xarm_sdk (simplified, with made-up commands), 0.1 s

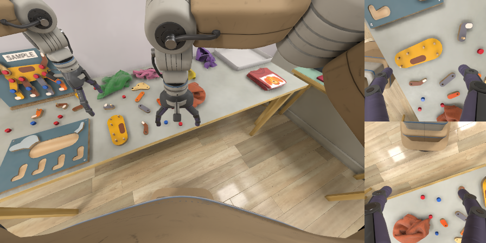R 347 18 205, 0 0 -100, -1 100 0, 120, tips 0 -69 147, 0 68 147. L 475 369 188, 0 0 -100, 99 15 0, 120, tips 0 68 147, 0 -68 147. Base. Head 0 53. Camera 98 3 551, 59 0 -80, 0 -100 0
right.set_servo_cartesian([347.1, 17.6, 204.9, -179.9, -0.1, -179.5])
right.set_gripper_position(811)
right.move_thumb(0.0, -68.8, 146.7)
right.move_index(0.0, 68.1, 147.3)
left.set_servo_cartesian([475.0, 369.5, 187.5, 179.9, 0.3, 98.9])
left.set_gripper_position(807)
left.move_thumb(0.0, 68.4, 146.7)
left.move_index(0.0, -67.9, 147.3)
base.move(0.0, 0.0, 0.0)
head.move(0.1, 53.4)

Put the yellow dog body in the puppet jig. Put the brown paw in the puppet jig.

right.set_servo_cartesian([349.0, 10.8, 178.7, -180.1, -0.1, -174.2])
right.set_gripper_position(699)
right.move_thumb(0.0, -59.6, 146.0)
right.move_index(0.0, 57.9, 146.7)
left.set_servo_cartesian([473.5, 371.5, 163.5, 179.9, 0.3, 98.7])
left.set_gripper_position(698)
left.move_thumb(0.0, 59.3, 146.0)
left.move_index(0.0, -57.8, 146.6)
head.move(0.2, 53.3)
